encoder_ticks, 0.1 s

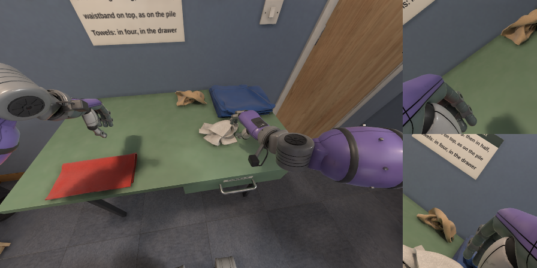R joints 95 73 -95 134 -14 -52 95, 507 -193 881, 53 11 -84, 82 16 54, 34, tips 15 22 124, 21 72 125, 4 72 126, -13 72 121. L joints 78 59 -38 121 51 -86 45, 522 247 933, 0 0 -100, -100 0 0, 32, tips 15 -23 124, 21 -70 125, 4 -71 125, -12 -71 122. Torso joints 370. Base. Head -9 49. Camera 181 -12 1246, 65 -10 -75, -15 -99 0
3129,2880,963,3577,1894,1460,3123,34,15,22,124,21,72,125,4,72,126,-13,72,121,2935,2721,1611,3422,2625,1075,2566,32,15,-23,124,21,-70,125,4,-71,125,-12,-71,122,370,0,0,2048,1949,2603

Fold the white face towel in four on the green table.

3051,2857,951,3537,1667,1467,3247,34,15,22,124,21,72,125,4,72,126,-13,72,121,2935,2721,1610,3421,2625,1075,2565,32,15,-24,124,21,-70,125,4,-71,125,-12,-71,122,370,0,0,2048,1949,2603
